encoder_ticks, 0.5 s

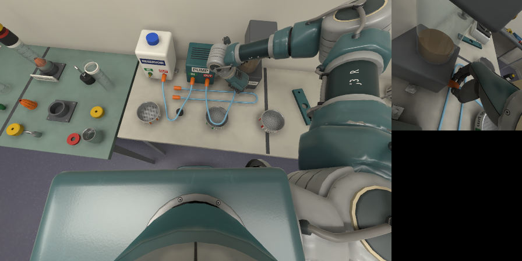R joints 89 29 -125 93 -107 90 -6, 515 -198 50, 13 -2 -99, -21 -98 -1, 11, tips 15 36 123, 26 62 126, 7 61 125, -10 43 56, -22 42 51. Torso joints 747. Base. Camera 109 -5 639, 31 0 -95, -2 -100 0
3058,2376,628,3102,833,3070,1983,11,15,36,123,26,62,126,7,61,125,-10,43,56,-22,42,51,747,0,0,2048

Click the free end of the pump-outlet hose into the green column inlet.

3057,2375,628,3100,835,3070,1979,17,15,33,123,25,66,125,7,64,126,-10,43,56,-21,41,51,747,-1,0,2047
